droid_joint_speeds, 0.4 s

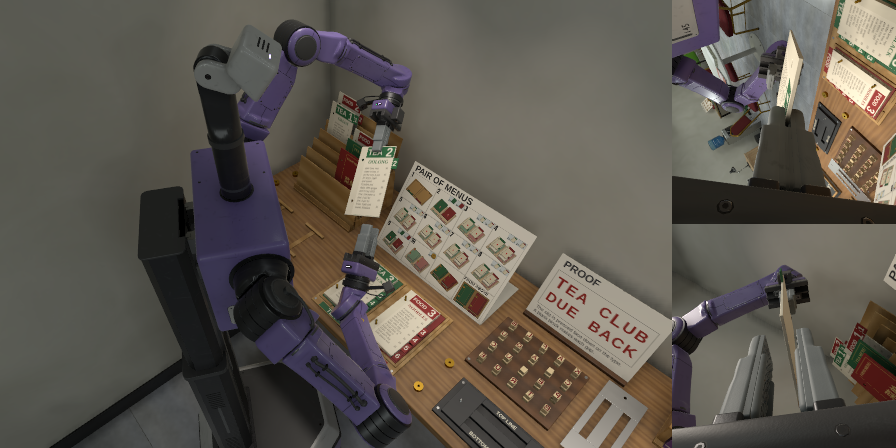R joints 48 42 77 120 90 -66 45, 359 46 280, 45 73 52, 63 16 -76, 22. L joints 147 16 -9 89 73 -124 -36, 438 242 386, -45 -73 -52, 63 16 -76, 2. Torso joints 832. Base. Camera 67 -757 1177, 17 68 -72, 97 -24 0

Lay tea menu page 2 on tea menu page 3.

[0.06, -0.17, 0.11, -0.06, 0.14, 0.14, -0.13, 0.77, 0.00, 0.00, 0.00, 0.00, 0.00, 0.00, 0.00, 1.00, 0.000, 0.000, 0.000, 0.000]
